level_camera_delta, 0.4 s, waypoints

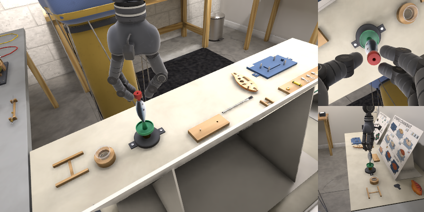R -80 293 394, -8 100 -1, -99 -8 7, 25, tips 0 -24 176, 15 23 178, -15 23 178. Base. Camera 484, -6 66 75, 100 10 0

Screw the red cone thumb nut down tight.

R499500502500406500499t500499500i500500500m500500500 B500500500
